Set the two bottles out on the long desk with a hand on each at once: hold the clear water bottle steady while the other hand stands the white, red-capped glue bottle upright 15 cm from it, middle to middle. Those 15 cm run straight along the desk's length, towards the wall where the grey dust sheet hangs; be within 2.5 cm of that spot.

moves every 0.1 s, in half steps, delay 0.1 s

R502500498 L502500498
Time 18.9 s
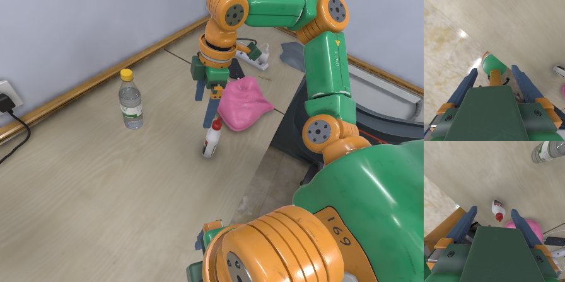C552 R508593341500600500474499597080e557535355 L513593254499600500474499597080e539543211

R497502503499500504500 L502502502501504504500
R488506510498502510500 L499506506503510513500
R478512516497504514500 L496508511506516520500
R471514520498504518500 L493510515507520524500
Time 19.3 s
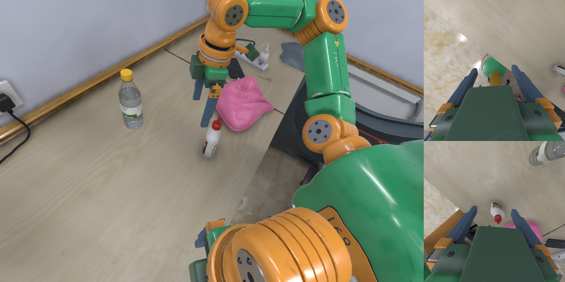C552 R506594342496600499475500597080e558536356 L512594256494600502479497598080e539543210

R466516524498504520500 L492510517508522528500
R464516525497504522500 L492510517508524528500
R464516525497504522500 L494510519508524528500
R466514525497504524500 L494510519508524528500
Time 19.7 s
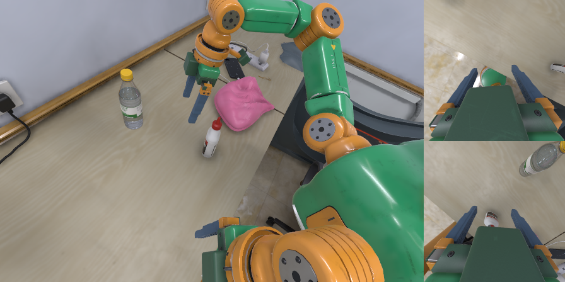C552 R498598348480598497478499598080e560541359 L510596260473596511499488599080e540544204

R466514525497504522500 L494510519508524528500
R466514525497504522500 L492508519508524528500
R466514525497504522500 L494508519507522526500
R464514525497504524500 L494510519508522528500
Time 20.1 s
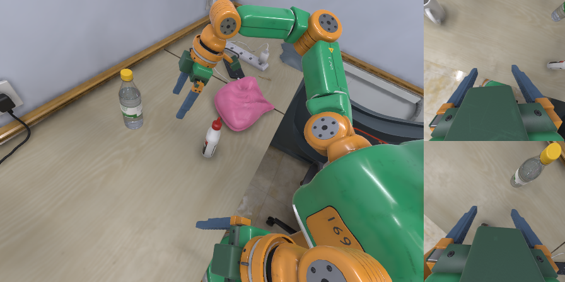C552 R491601353467594495481498598080e562543360 L508598264458589520516485598080e541545201

R464514527497504522500 L494508519508524528500
R466514525497504522500 L496508518508524528500
R466514525497506522500 L496508520508524528500
R466512525497506522500 L496508520508524528500
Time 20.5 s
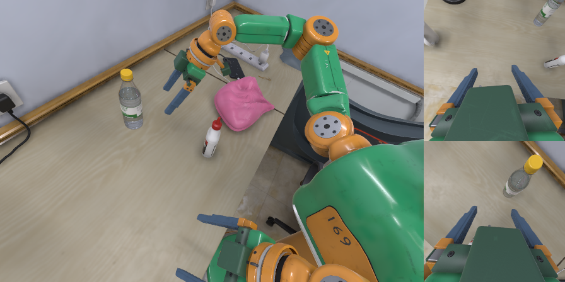C552 R483604359453588494483498599080e563546361 L507600268446577533535485593080e541549198

R466512525495504522500 L496506520506522528500
R466512525495504522500 L498506520508522528500
R466512527497504522500 L498506520508524528500
R466512525497506522500 L498506520508524528500
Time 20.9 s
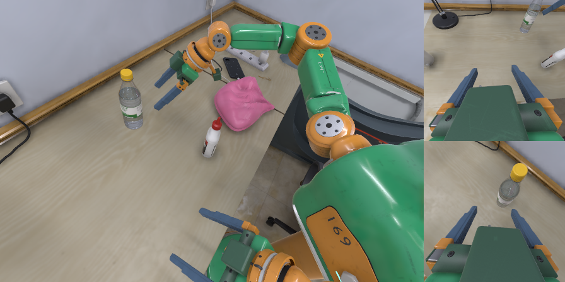C552 R476607364441580492486499599080e562550362 L505601272438563546552489585080e542555195

R468512524497506522500 L498506520507522526500
R470510524498504520500 L500504518507520526500
R475508521499504516500 L501504516508518522500e511550488
R480504516497504514500 L503502513506516518500e517566485
